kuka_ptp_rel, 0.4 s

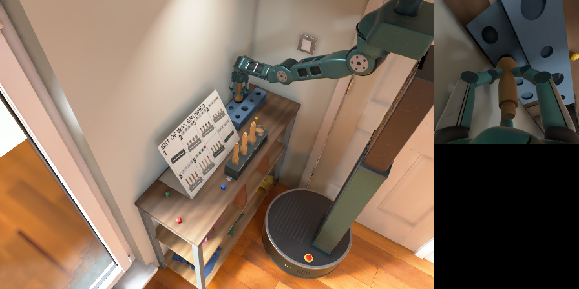R joints 10 47 31 -37 -56 -114, 630 -156 82, 0 0 -100, -49 87 0, 18, tips 0 -16 151, 16 9 151, -14 8 152. Torso joints 802. Base. Camera 18 1042 1233, 34 -54 -77, -84 -54 1

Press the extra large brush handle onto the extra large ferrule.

PTP_REL {A1 -1.15, A2 -10.34, A3 28.49, A4 6.29, A5 -12.80, A6 -13.48}
GRIP(26.9)
